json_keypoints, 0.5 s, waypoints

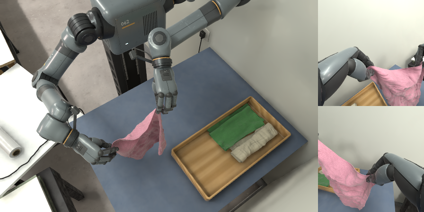R 515 -347 1109, 14 67 -73, 99 -3 17, 0, tips 16 41 125, 24 51 125, 6 50 125, -13 48 121. L 520 -153 1228, 28 -30 -91, -92 19 -34, 0, tips 15 -45 121, 24 -54 124, 6 -56 124, -13 -51 121. Base. Camera 863 -362 1938, -43 26 -87, 54 84 -1
{"right": {"points": [498.0, -427.5, 1196.4, 505.4, -346.8, 1107.3, 525.1, -347.4, 1110.6], "thumb": [16.4, 40.9, 124.5], "index": [23.8, 50.8, 125.0], "middle": [5.6, 49.6, 125.1], "ring": [-12.6, 47.9, 121.2]}, "left": {"points": [487.1, -116.9, 1337.3, 511.0, -151.6, 1224.5, 529.5, -155.4, 1231.4], "thumb": [15.3, -44.7, 121.4], "index": [24.1, -54.0, 124.3], "middle": [5.6, -55.6, 123.7], "ring": [-12.9, -50.5, 121.2]}, "base": [0.0, 0.0, 0.000]}

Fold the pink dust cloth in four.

{"right": {"points": [493.2, -429.7, 1216.5, 509.3, -357.6, 1121.4, 528.8, -359.2, 1125.6], "thumb": [20.7, 70.7, 111.1], "index": [22.0, 34.0, 117.7], "middle": [5.6, 41.0, 120.8], "ring": [-13.1, 48.5, 121.2]}, "left": {"points": [482.7, -113.7, 1326.2, 513.2, -145.6, 1214.2, 531.9, -146.1, 1221.2], "thumb": [19.4, -63.4, 112.5], "index": [23.2, -40.6, 118.3], "middle": [5.6, -50.4, 121.4], "ring": [-13.0, -50.8, 121.2]}, "base": [-0.2, 0.0, 0.000]}
